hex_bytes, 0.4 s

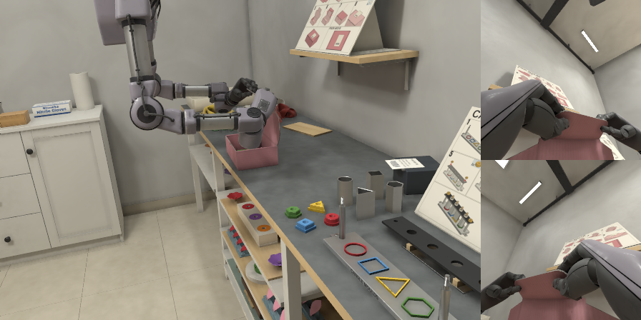R 51 272 1421, 8 14 99, 43 -90 9, 0, tips 17 41 123, 21 55 126, 5 52 124, -11 48 122, -28 49 109. L 19 272 1573, 47 14 -87, -43 90 -9, 0, tips 17 -41 123, 21 -54 126, 5 -51 125, -11 -48 122, -28 -47 109. Base. Camera 1318, -3 33 94, 100 8 0

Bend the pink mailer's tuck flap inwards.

8286AB7EC5A880411EFFF8008008008008008008007EE7F080080080080080080082D9557F0A547F8EDDFFF800800800800800800800800800800800800800800800800800800
